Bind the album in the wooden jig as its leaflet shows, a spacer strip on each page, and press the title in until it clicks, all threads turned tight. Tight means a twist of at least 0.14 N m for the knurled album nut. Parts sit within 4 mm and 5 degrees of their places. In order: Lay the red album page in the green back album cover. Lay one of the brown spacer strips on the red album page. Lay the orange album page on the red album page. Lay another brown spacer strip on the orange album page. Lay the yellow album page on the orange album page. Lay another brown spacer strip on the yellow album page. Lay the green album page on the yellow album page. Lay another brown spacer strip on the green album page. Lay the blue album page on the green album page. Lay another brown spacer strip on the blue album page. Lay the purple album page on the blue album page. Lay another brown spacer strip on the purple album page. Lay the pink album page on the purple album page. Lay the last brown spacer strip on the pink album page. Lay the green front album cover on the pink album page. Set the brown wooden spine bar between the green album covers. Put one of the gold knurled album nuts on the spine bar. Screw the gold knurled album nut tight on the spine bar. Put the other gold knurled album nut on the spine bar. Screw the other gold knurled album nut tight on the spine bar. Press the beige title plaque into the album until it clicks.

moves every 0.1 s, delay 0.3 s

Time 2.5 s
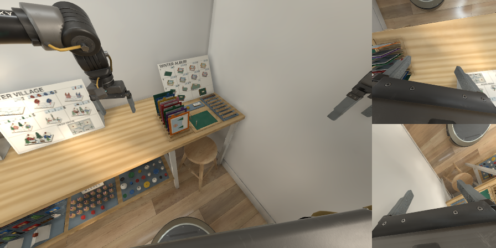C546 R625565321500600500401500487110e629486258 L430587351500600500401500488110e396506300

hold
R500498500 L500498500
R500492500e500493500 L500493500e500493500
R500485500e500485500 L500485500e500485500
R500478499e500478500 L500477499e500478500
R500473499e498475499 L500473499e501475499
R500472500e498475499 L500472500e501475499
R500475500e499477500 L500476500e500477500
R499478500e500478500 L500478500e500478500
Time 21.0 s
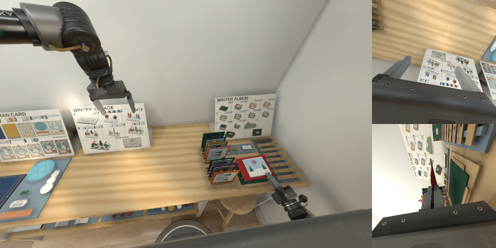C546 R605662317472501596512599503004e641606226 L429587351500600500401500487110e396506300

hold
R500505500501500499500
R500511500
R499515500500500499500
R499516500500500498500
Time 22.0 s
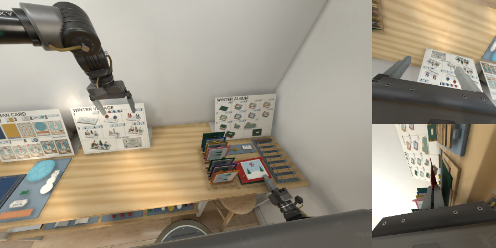C546 R605671317471501596516599503004e636613226 L429587351500600500401500487110e396506300

R501499499
R509499494
R517500490
R514500491e504496505
Re505497514
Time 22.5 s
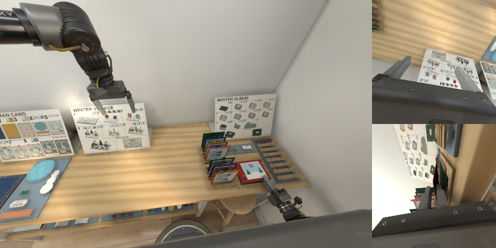C546 R607672316472501596516599503014e636613225 L429587351500600500401500487110e396506300

R501500500e505499519
Re504500519
Re503500518
Re502500518
Re502500518
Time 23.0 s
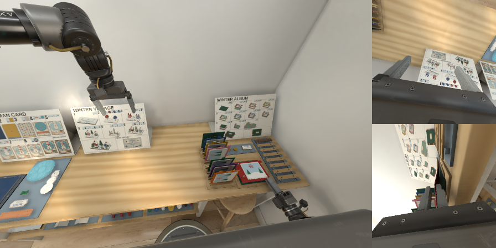C546 R610672314471502596516599503014e638611231 L429587351500600500401500487110e396506300

R503496498498500500513e508492518
R511489494494502498500e519475514
R516481492487505496500
R515475493480507494500
R513476497475509493500
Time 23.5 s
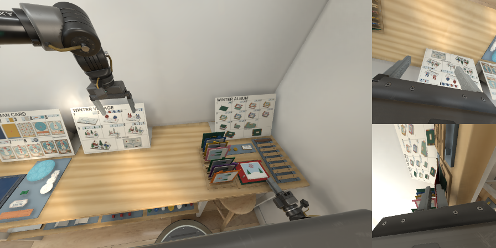C546 R612670313472505596517599500015e642607239 L429587351500600500401500487110e396506300

R514485501472509492500
R516494504472509492500
R518500505472509492500
R519503504472509492500
R520505504472509492500
